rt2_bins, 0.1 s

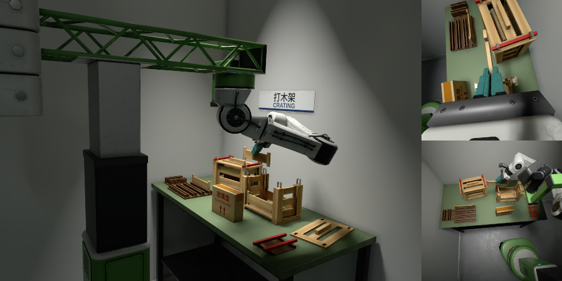R 713 321 1087, 0 62 -78, 100 0 0, 7. Base. Camera -311 -879 1355, 53 84 -14, 85 -53 3

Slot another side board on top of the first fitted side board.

0 136 110 126 128 128 128 255 128 128 128
